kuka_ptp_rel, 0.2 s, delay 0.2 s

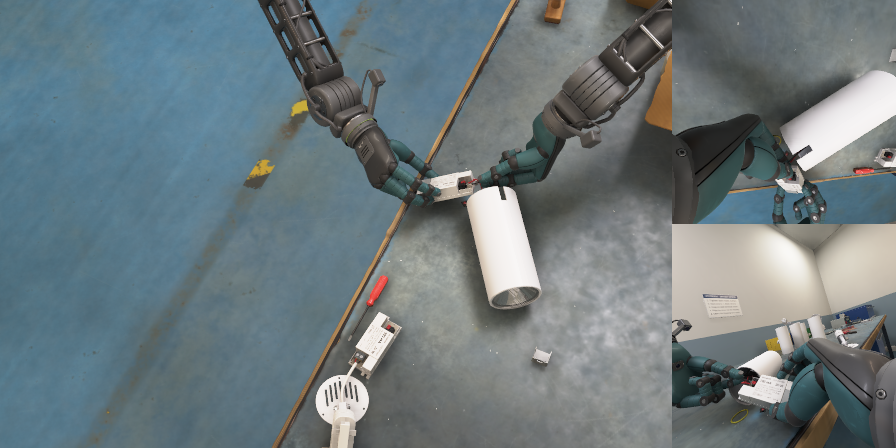R joints 31 2 -72 51 11 21 73, 488 208 37, -5 89 -45, 87 26 41, 34, tips 16 22 124, 24 71 125, 5 70 125, -10 44 56. L joints 18 74 -59 106 81 -22 144, 460 294 67, 60 -76 -26, 11 -25 96, 0, tips 15 -42 125, 16 -52 126, 7 -44 68, -10 -41 61. Torso joints 409. Base. Camera 1242 498 1352, -42 -27 -87, -42 90 -8

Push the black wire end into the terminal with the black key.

R: GRIP(18.6)
R: SET_thumb({thumb_x -0.3, thumb_y -1.0, thumb_z 1.0})
L: PTP_REL {A1 0.04, A2 -0.01, A3 0.02, A4 0.07, A5 -0.16, A6 -0.06, A7 0.20}
